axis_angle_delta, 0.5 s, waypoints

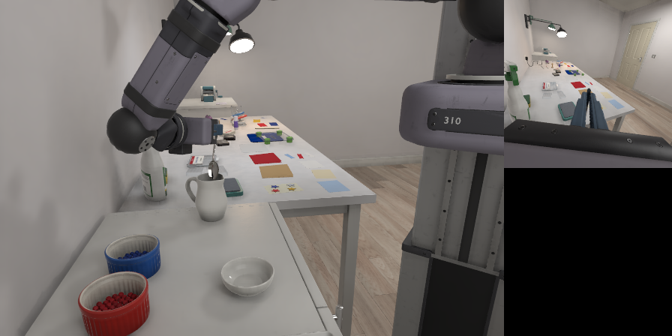R 90 -498 204, -94 -29 -17, -29 96 -1, 8. Camera 627 27 338, -75 -59 -29, -61 79 -2

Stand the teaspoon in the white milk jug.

position: 1.4 0.4 -6.7; rotation: 0.08 -0.15 0.99 0.3; gripper: 0.0
